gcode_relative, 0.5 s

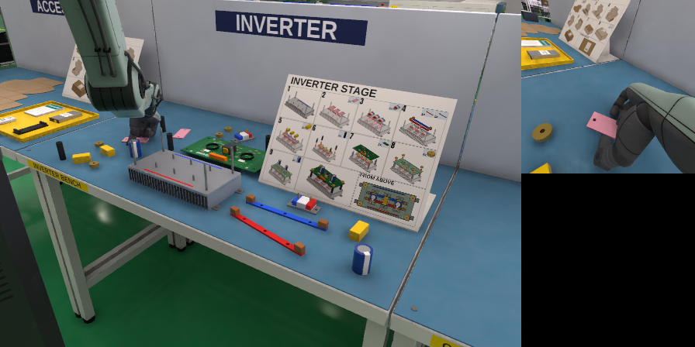R 344 594 -1, -27 26 -93, 68 73 0, 29, tips 22 23 129, 22 90 130, 8 52 90, -13 49 80. Base. Camera -79 -628 517, 55 70 -46, 79 -62 0

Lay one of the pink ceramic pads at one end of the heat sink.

G91 G1 X0.0 Y0.0 Z0.0 A0.0 B0.0 C0.0 S19.8
M100 (thumb) -0.3 6.6 -0.1
M100 (index) 0.5 -7.2 -0.3
